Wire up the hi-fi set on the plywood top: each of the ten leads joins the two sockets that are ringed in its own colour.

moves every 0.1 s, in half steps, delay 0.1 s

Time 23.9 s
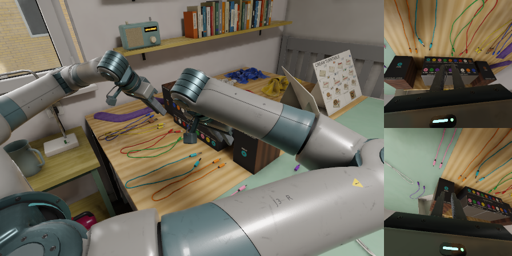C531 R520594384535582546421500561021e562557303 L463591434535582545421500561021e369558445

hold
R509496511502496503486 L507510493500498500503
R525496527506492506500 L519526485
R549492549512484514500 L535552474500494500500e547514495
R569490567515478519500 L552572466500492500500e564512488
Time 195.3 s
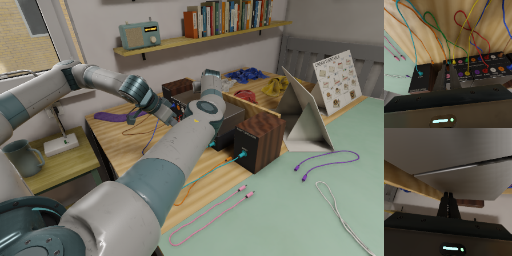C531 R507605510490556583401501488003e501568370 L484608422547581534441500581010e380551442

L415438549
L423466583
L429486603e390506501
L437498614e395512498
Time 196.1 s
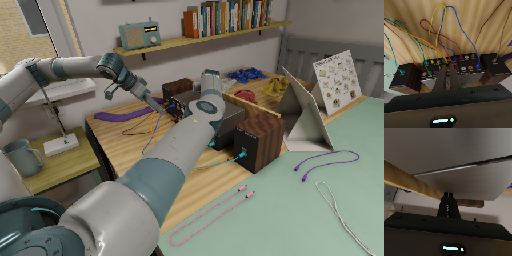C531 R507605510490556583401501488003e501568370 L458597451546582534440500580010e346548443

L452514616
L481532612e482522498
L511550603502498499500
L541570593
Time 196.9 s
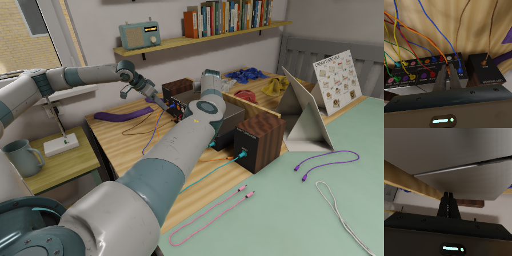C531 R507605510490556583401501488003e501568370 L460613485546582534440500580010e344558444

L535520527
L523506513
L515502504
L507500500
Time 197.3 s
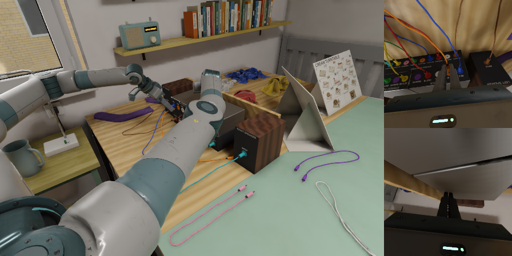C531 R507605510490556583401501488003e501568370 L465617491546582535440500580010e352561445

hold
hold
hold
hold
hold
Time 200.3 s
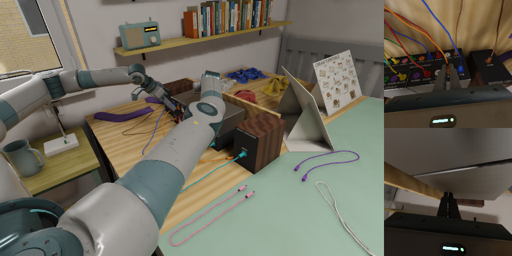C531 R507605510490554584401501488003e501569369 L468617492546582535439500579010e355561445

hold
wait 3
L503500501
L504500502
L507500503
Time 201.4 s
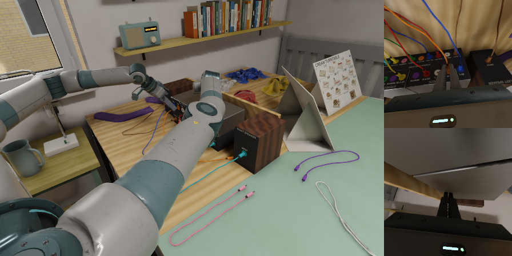C531 R507605510490554584401501488003e501569370 L468617492546582535439500579010e356561445

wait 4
L506500506
L505500504
L507498503
hold
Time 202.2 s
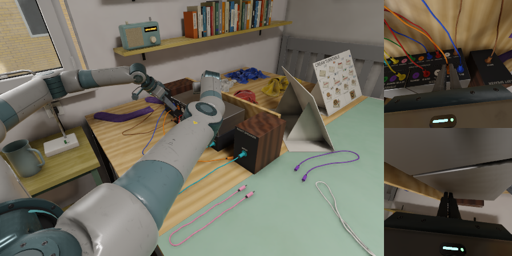C531 R507605510490554584401501488003e500569370 L468617492545582535439500579010e356561445

hold
L509498499
hold
L508500502
L508502502
L507502503
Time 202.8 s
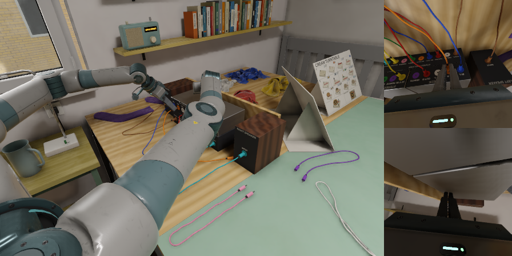C531 R507605510490554584401501488003e501569370 L468617492545582535439500579010e356561445

hold
L503500505
L504500507
hold
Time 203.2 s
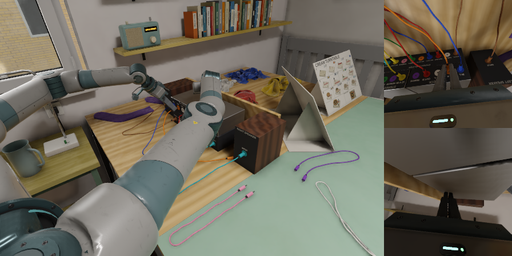C531 R507605510490554584401501488003e500569370 L468617492545582535439500579010e356561445

L504498507
L503496505
L503494505
L505492504
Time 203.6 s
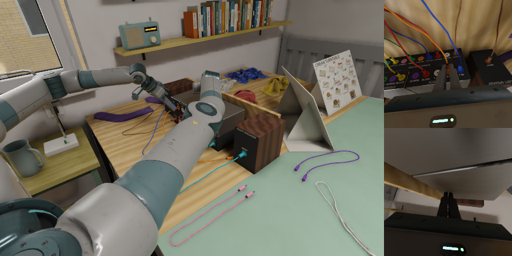C531 R507605510490554584401501488003e500569370 L468617493545582535439500579010e356561445

L508494502
L509494499
L509492499
L511492498
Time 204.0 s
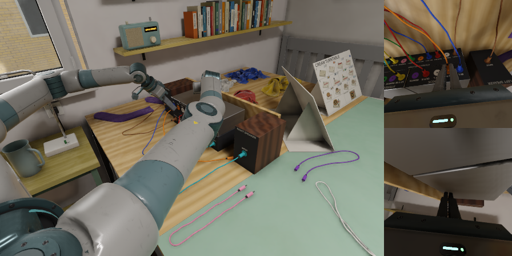C531 R507605510490554584401501488003e501569370 L468617493545582535439500579010e356561445

L512492497
L512494497
L513498494
hold
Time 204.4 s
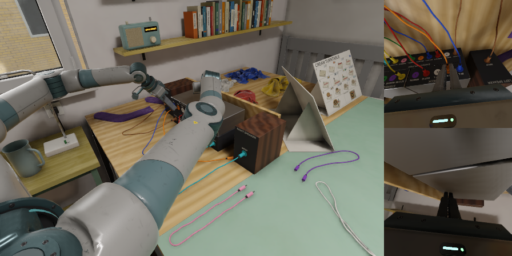C531 R507605510490554584401501488003e500569370 L468616492545582535438500579010e357560445

L512500497
L511504498
hold
L509508499
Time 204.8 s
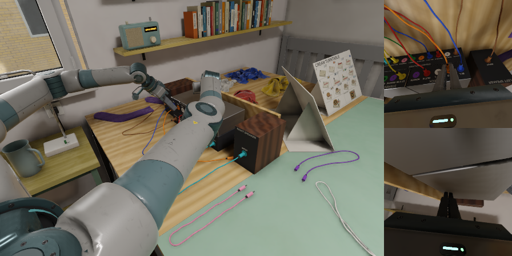C531 R507605510490554584401501488003e501569370 L468617492545582536438499579010e357561445

L508506502
L508506502
L507500500
hold
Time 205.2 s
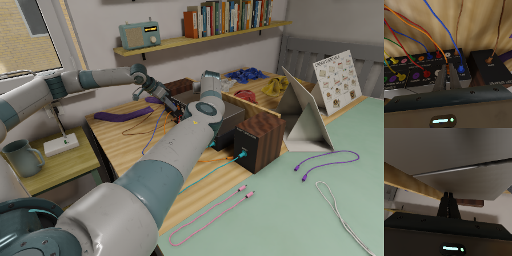C531 R507605510490554584401501488003e501569370 L469618492545582535439500579010e357561445

L507496500
L508496502502502499500
L508496502503502501500
hold
hold
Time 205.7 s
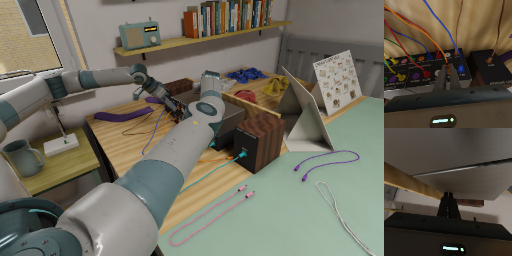C531 R507605510490554584401501488003e501569370 L469618492545582535439499579010e357561445

L508498502503500498500
L507498503
hold
L506496506502500499500
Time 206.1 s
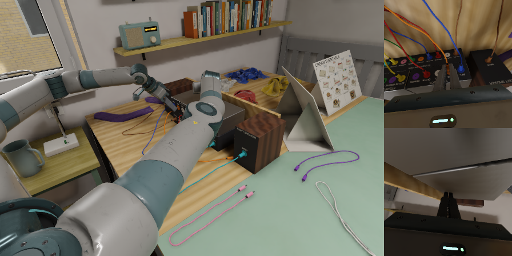C531 R507605510490554584401501488003e501569370 L469618492544582536439498579010e357561445

L503498508
hold
L501498509
L501496512
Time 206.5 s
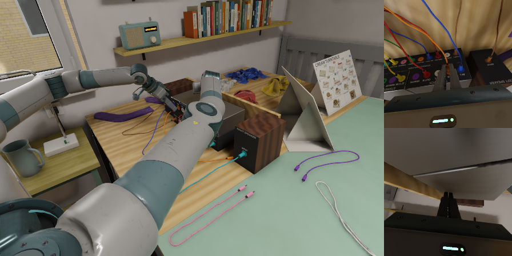C531 R507605510490554584401501488003e501569370 L468618492544582536439498579010e357561445

L499496513
L499496513
hold
L501494509
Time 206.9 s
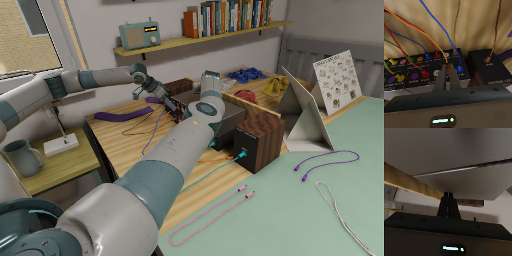C531 R507605510490554584401501488003e500569370 L468617493544582536439498579010e357561445

L503494505
L505494504
L507494503
L508492502
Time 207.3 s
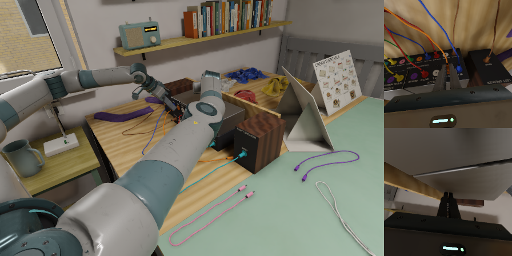C531 R507605510490554584401501488003e501569370 L468617494544582536439498579010e357561445

L507490500
L509490499
L511490498
L511490498
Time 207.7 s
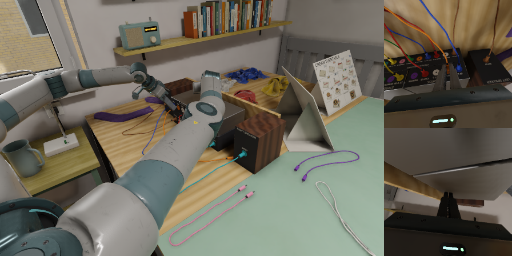C531 R507605510490554584401501488003e501569370 L468617493543582537439497579010e357561445

L512490497
L513492494
hold
L513496494
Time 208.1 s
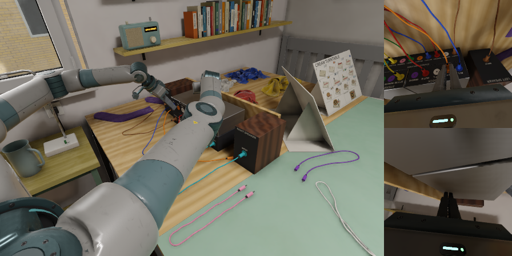C531 R507605510490554584401501488003e501569370 L468616493543582537438497579010e357560445

L512500497
hold
L512502497
L511504498
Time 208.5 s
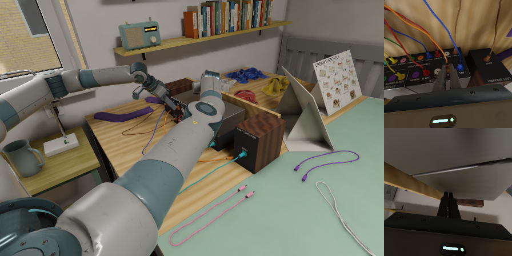C531 R507605510490554584401501488003e501569370 L468616492544582537438497579010e357560445

L512504497
L511504498
L507500500
L507498503502502499500
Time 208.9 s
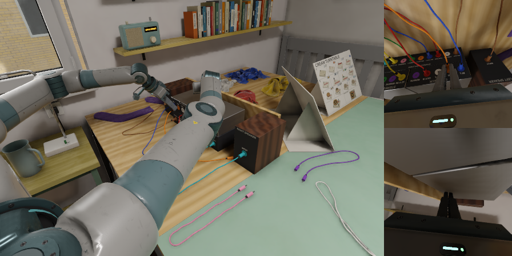C531 R507605510490554584401501488003e501569370 L469617492544582537438497579010e358561445

L507496503503502501500
hold
L507496503
hold
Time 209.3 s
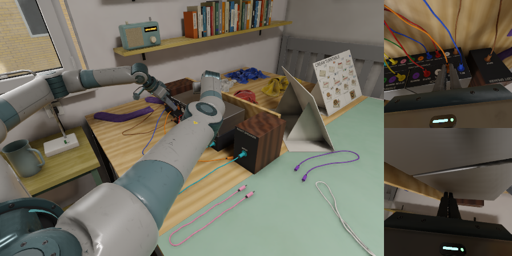C531 R507605510490554584401501488003e501569370 L469617492543582537439496579010e358561445

L507498503
L507498503504500499500
hold
L505498504
L505500504
L505502504
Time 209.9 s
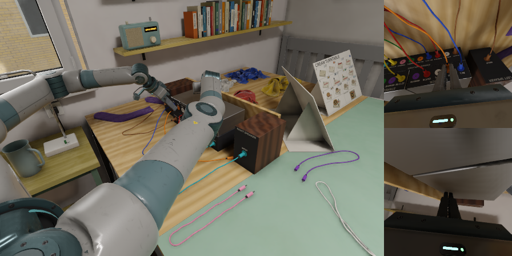C531 R507605510490554584401501488003e501569370 L469617492543582539439495579010e358561445

L505504504
L505504504
L503506505
hold
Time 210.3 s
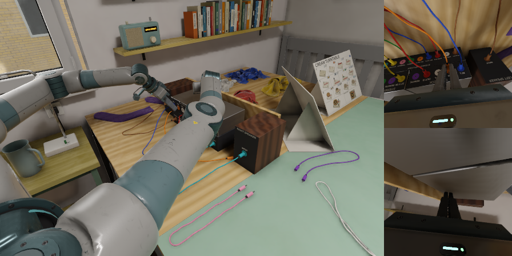C531 R507605510490554584401501488003e500569370 L469617492543582539439495579010e358561445

L503506508500500500500
L501506509
hold
L498504508
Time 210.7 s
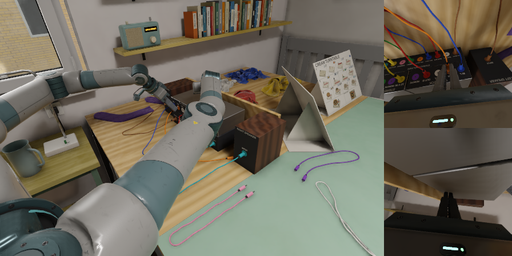C531 R507605510490554584401501488003e500569370 L469618493543582538439495579010e358561445

L498502508
L499502510
hold
L502500506
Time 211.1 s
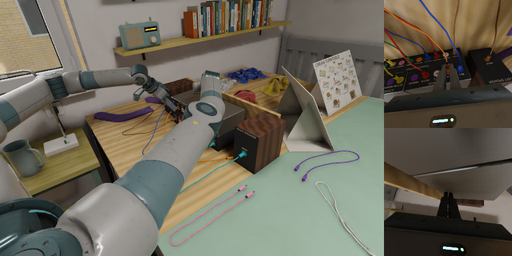C531 R507605510490554584401501488003e500569370 L469618493543582538440495579010e358562445

L502498506
L502496506
hold
L503494508
L502492506
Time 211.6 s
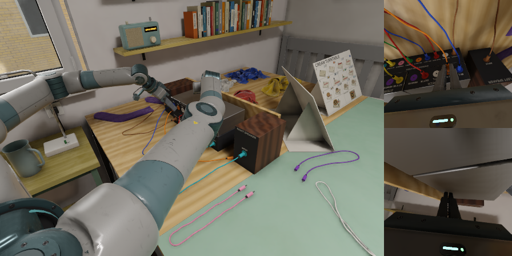C531 R507605510490554584401501488003e500569370 L468618494543582538439495579010e358562445

hold
L505490504
hold
L507490503
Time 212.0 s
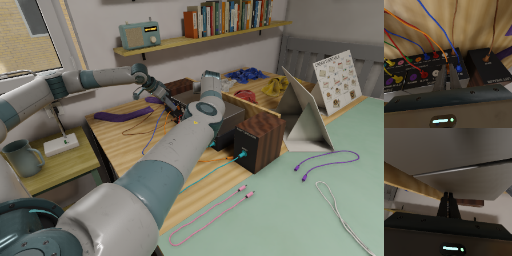C531 R507605510490554584401501488003e501569370 L468617494543582538439495579010e358561445

hold
L507490500
L509490499
L511490498
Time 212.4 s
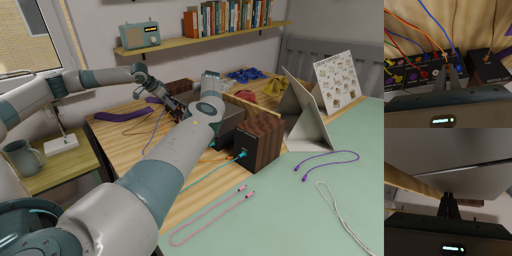C531 R507605510490554584401501488003e500569370 L468617494542582538439495579010e358561445

hold
L511492498
L512492497
L513494494
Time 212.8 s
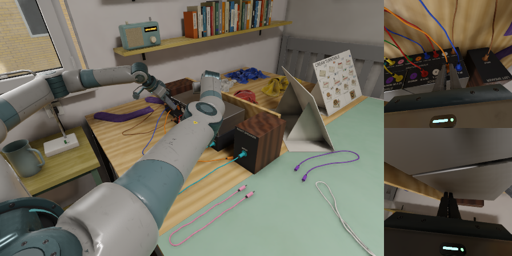C531 R507605510490554584401501488003e501569370 L468616494542582538439495579010e358561445

L514496493
L514496496
L514498496
L512500497
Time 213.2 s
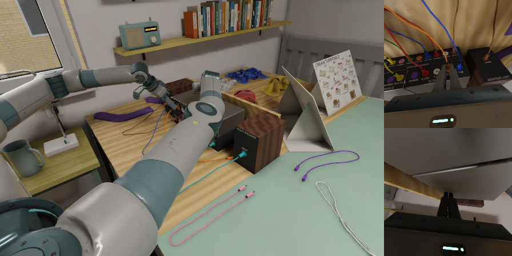C531 R507605510490554584401501488003e501569370 L469616493542582539438494579010e358560445

L513502494
L513504494
L512504497
L509506499
